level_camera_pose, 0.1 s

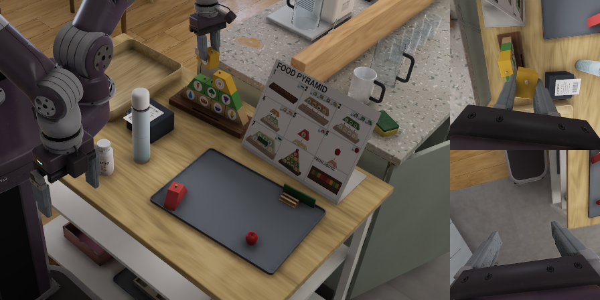R -219 852 820, 0 100 0, 67 0 74, 94. L 29 1036 1584, 10 98 -15, -80 -1 -60, 33. Base. Camera 1284, 5 66 75, 100 -7 0
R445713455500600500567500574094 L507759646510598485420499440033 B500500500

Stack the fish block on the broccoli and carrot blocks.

L506764656514598489436500423027
